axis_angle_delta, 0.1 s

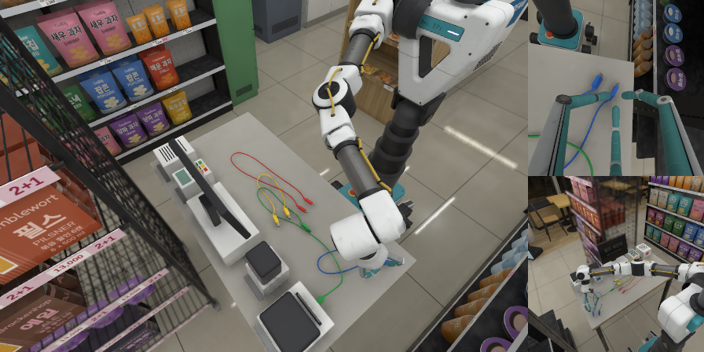R 458 300 48, -45 18 -87, 36 93 1, 25, tips 0 -19 199, 16 10 199, -16 9 199. Base. Camera 831 341 801, -30 -52 -80, -82 56 -6

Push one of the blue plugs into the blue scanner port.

position: -1.5 0.3 -2.8; rotation: 0.29 -0.29 0.91 1.6; gripper: 2.5; thumb: 0.0 0.0 0.0; index: 0.0 0.0 0.0; middle: 0.1 0.0 0.0
base: 0.0 0.0 0.0
